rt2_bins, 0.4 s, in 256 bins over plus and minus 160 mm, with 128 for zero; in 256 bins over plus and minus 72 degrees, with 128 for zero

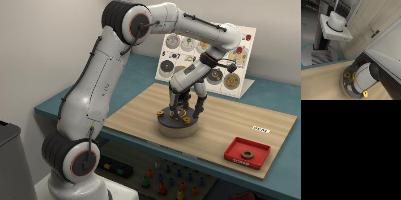R 525 -87 98, 0 0 -100, -67 74 0, 21, tips 22 37 176, 22 97 178, 9 61 103, -14 57 91, -30 56 82. Base. Camera -450 -595 776, 72 49 -49, 53 -85 -6

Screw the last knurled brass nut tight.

0 126 129 132 128 128 193 215 128 128 128 128 128 128 128 128 129 128 128 129 128 127 130 128 128 128
